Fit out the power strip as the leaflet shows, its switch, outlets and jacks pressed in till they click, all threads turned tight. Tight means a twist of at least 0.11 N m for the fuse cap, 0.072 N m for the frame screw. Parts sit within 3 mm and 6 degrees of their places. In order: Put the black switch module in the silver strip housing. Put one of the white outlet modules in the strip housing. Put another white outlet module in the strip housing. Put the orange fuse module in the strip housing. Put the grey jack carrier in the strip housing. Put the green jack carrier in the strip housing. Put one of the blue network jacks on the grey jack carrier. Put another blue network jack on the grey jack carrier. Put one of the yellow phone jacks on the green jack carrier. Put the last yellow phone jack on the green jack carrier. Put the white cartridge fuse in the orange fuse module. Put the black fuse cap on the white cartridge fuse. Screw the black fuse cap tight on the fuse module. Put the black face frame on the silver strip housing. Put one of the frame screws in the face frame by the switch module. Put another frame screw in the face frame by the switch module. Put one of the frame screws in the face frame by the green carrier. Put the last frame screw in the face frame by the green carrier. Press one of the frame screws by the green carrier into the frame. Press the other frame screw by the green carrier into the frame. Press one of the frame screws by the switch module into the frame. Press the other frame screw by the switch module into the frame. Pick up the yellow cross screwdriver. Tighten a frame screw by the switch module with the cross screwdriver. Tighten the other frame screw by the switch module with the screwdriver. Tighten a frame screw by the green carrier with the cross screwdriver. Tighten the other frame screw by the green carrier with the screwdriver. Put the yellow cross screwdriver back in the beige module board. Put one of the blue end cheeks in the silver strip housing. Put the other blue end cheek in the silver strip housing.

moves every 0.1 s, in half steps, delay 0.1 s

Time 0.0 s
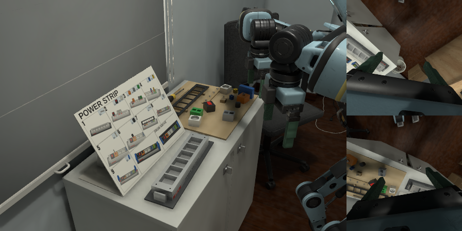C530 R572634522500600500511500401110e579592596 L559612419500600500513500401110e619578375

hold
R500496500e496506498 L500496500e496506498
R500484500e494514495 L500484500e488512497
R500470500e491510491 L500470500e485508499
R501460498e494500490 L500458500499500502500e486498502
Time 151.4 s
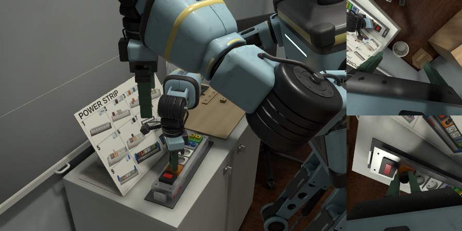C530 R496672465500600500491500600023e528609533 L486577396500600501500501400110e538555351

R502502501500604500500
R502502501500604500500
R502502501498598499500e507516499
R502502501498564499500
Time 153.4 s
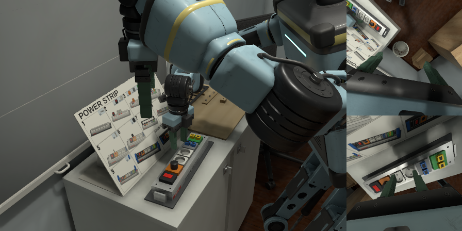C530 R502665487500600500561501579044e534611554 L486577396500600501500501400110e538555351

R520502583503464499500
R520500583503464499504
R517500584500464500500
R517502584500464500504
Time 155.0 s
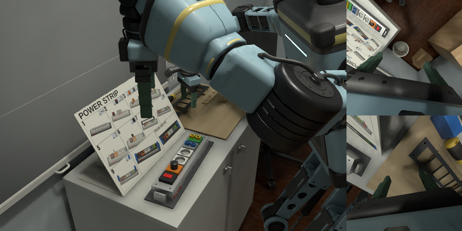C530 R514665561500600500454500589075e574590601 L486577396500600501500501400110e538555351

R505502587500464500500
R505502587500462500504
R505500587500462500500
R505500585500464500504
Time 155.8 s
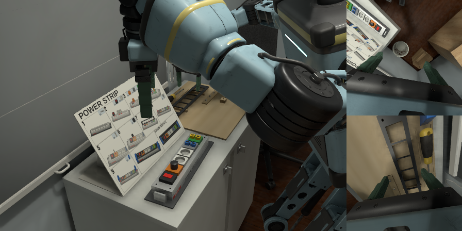C530 R516666597500600500416500554087e587584606 L486577396500600501500501400110e538555351

R499516511
R501512503
R501508498
hold
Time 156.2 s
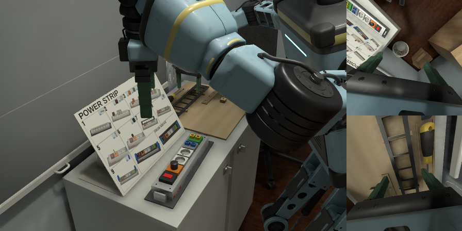C530 R516670599500600500414500551087e586585606 L486577396500600501500501400110e538555351

hold
hold
R498518499
R498534499501500498500
R500544500
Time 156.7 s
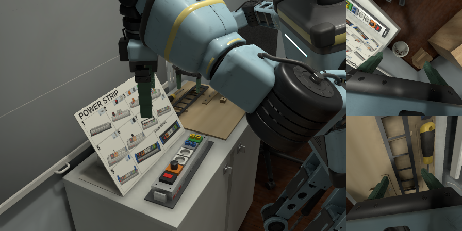C530 R516671599499600500414500551087e585586606 L486577396500600501500501400110e538555351

R500544500
R500536500e487508496
R500528500
R500514500
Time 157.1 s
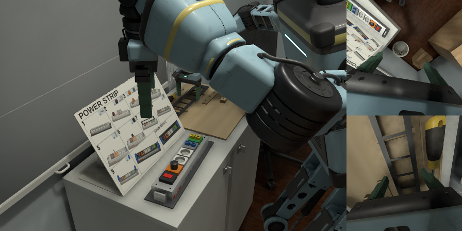C530 R516681599501600500414500551087e582589604 L486577396500600501500501400110e538555351

hold
hold
R500500500500500500460
R500500500500500500460
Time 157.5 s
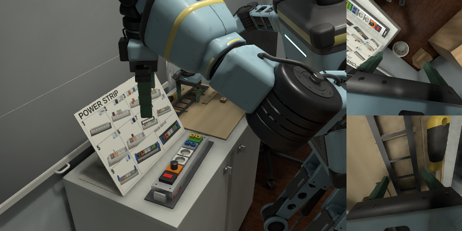C530 R516682599500600500414500551087e582590604 L486577396500600501500501400110e538555351

R500500500500500500460
R500500500500500500460
R500496500500500500490
R500474500500500500490
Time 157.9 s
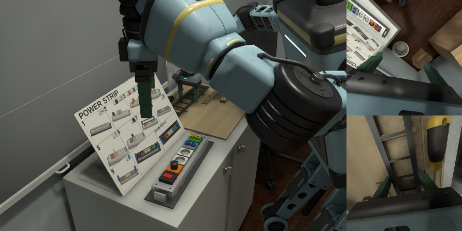C530 R516682599500600500414500551071e581590604 L486577396500600501500501400110e538555351

R500446500500500500490
R502420496
R511410486
R535436459
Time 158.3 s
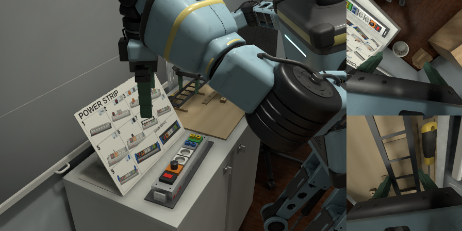C530 R516669598500600500414500551071e585586606 L486577396500600501500501400110e538555351

R558470435500498500500
R563492417
R554498408498498499500
R530500401
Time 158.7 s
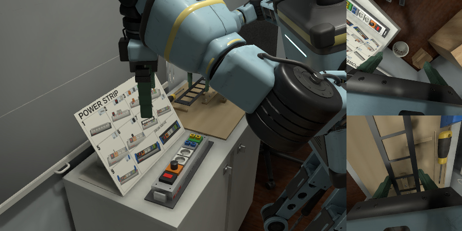C530 R528663583500600501413499550071e594580608 L486577396500600501500501400110e538555351

R503500397498498499500
R485500393
R474500394500498500500e426538479
R469500394e417536473
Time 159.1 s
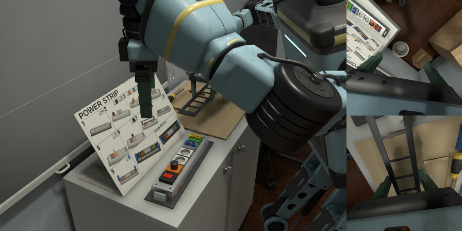C530 R528663561501600500413500549071e587584606 L486577396500600501500501400110e538555351

R468498397499498502500
R470500397
R468498396498498499500
R468498396498498499500
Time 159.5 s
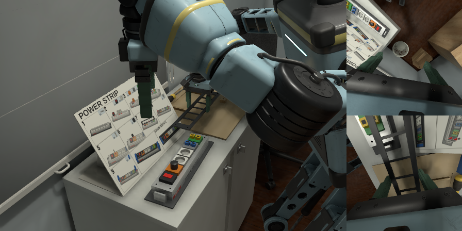C530 R522663538500600500412500548071e569593599 L486577396500600500500500400110e538555351

R468500396
R468500396499498502500
R470498397e423522425
R470498397500498500500e427516418
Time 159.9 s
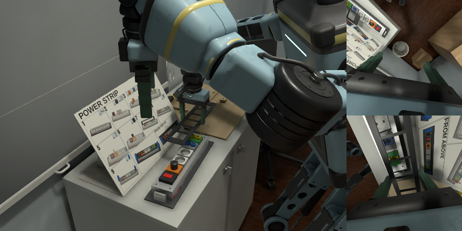C530 R515663515500600500411500546071e552601585 L486577396500600500500500400110e538555351

R469500398500498500500
R469498398
R473500400499498502500
R477500415
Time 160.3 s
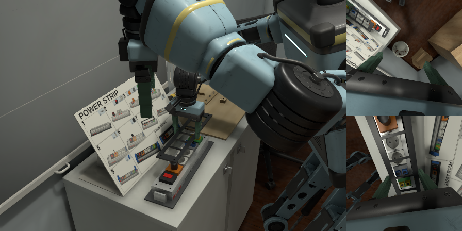C530 R508663492501600500411500546071e537605566 L486577396500600500500500400110e538555351

R481504438500498500500
R488510461
R494514481
R498512495
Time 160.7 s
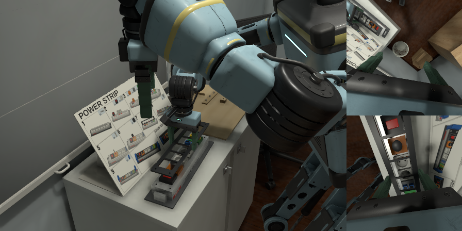C530 R504664480501600500410500544071e531606552 L486577396500600501500501400110e538555351

R501508498
R500506500
R500504500
hold
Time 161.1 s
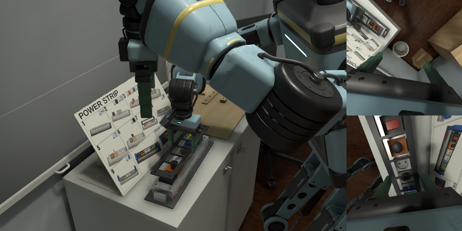C530 R504666480500600500410500544071e531607551 L486577396500600501500501400110e538555351

hold
hold
R500504500
R500510500
R500518500500498500500
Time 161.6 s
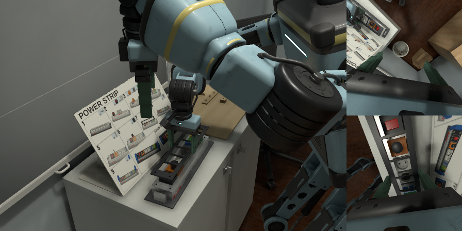C530 R504667480500600500410500544071e531608551 L486577396500600501500501400110e538555351

R498522499
R500524500
R500524500
R500522500
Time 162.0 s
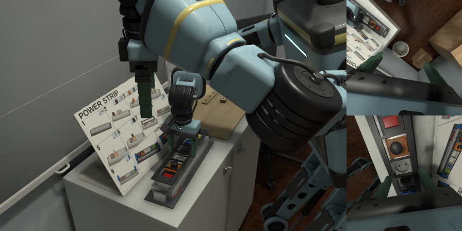C530 R504672480500600500410500544071e532610550 L486577396500600501500501400110e538555351

R500518500
hold
hold
R500500500
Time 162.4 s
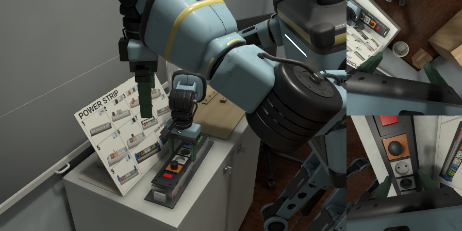C530 R504675480500600500410500544071e533611550 L486577396500600501500501400110e538555351

hold
R500502500
R500510500
R500518500
R501514498
hold
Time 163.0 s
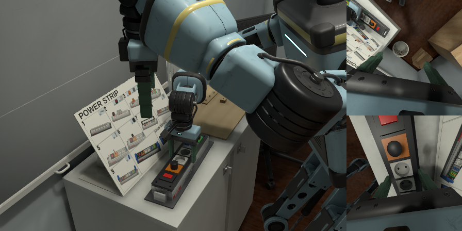C530 R504676480500600500410500544071e533612549 L486577396500600501500501400110e538555351

hold
hold
R500504500
R500500500499500502511
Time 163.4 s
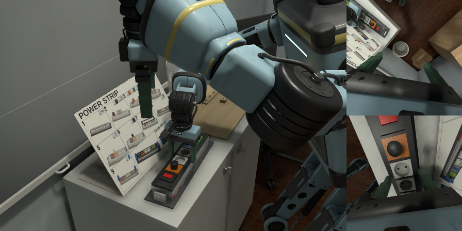C530 R504676480500600500410500544071e533612549 L486577396500600501500501400110e538555351

hold
hold
hold
R500496500
R500474500
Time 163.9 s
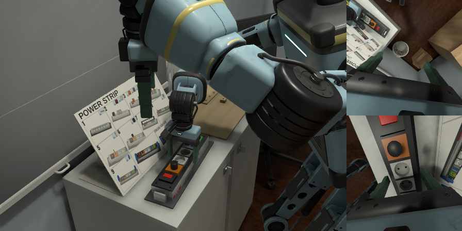C530 R504676480500600500410500544082e533612550 L486577396500600501500501400110e538555351

R503450508500500500495
R510446538
R520460572501500498488
R525480595
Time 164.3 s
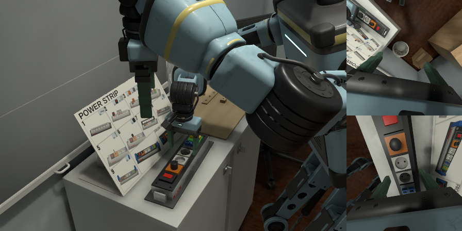C530 R505668483499600500410499544077e533608554 L486577396500600501500501400110e538555351

R527494604500500500494
R531500606
R529500605501500498494
R529502605
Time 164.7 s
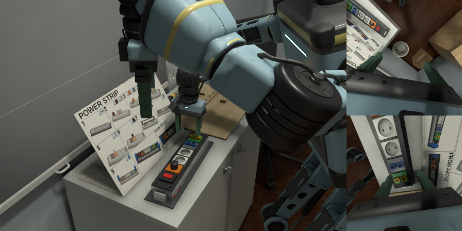C530 R511665505499600500410499544064e543604574 L486577396500600501500501400110e538555351

R530502608500500500494
R531502606e576462573
R530500608500500500493
R528500607
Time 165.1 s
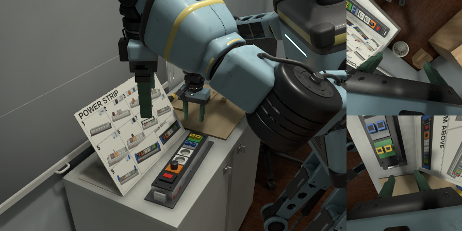C530 R518665528499600500410500544052e559598592 L486577396500600501500501400110e538555351

R529502605501500498494
R529502605
R530500608501500498494
R531500606
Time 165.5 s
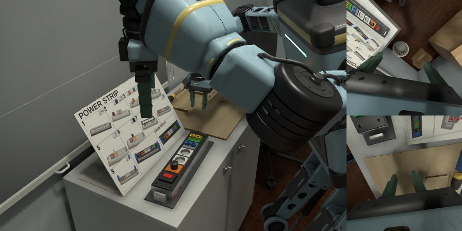C530 R524665552500600500410500544039e577590603 L486577396500600501500501400110e538555351

R531500606500500500494
R530500608
R529502605500500500493
R530506603
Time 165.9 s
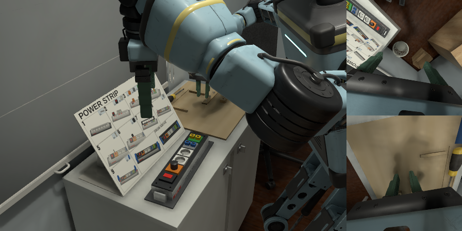C530 R531665575500600500410500544027e593581607 L486577396500600501500501400110e538555351

R527512591
R519524562
R507534530
R503530508
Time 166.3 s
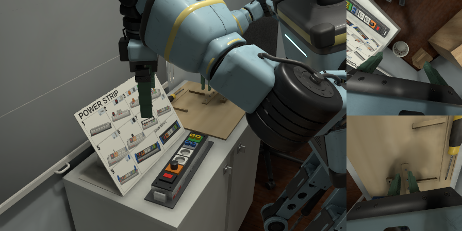C530 R536668594500600500410500544020e601576608 L486577396500600501500501400110e538555351

R502518501
R500508500
R500504500
hold
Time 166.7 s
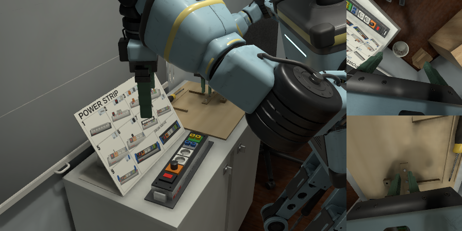C530 R536673596500600500410500544020e600577608 L486577396500600501500501400110e538555351

R500502500
hold
hold
R499522502
R499544502
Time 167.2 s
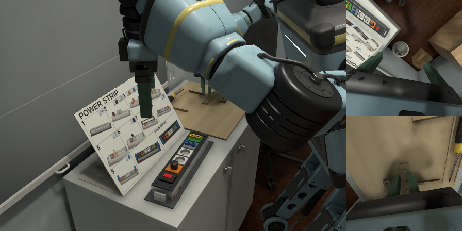C530 R536673596500600500410500544020e600577608 L486577396500600501500501400110e538555351

R499548502
R499538502
R502522501
hold
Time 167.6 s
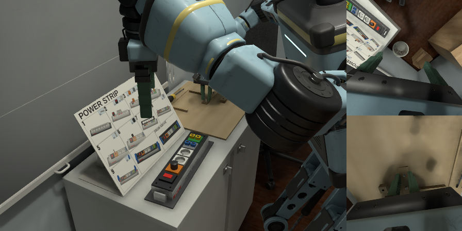C530 R536682596500600500410500544020e596581608 L485577396500600501500501400110e538555351

hold
R498500499500500500480
hold
hold
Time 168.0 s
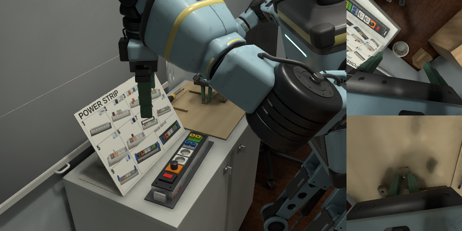C530 R536683596500600500410500544012e596582608 L486577396500600501500501400110e538555351

hold
R500496500
R500474500
R500448500
